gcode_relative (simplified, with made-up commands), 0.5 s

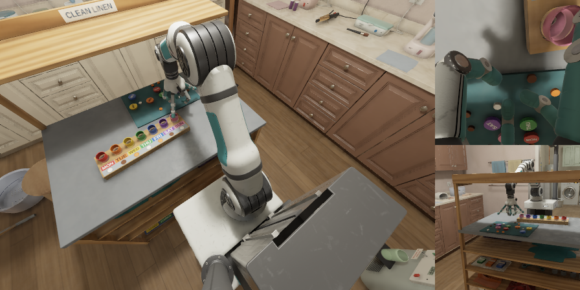R 639 -60 70, -2 0 -100, 86 51 -1, 33, tips 0 -25 133, 110 -36 132, 14 20 133, -14 20 133, -111 -36 131. Base. Camera -2 147 676, 43 -30 -85, -58 -82 0

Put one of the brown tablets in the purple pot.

G91 G1 X79.3 Y-75.3 Z-27.4 A0.6 B-0.5 C16.7 S33.3
M100 (index) 1.0 0.3 -0.9
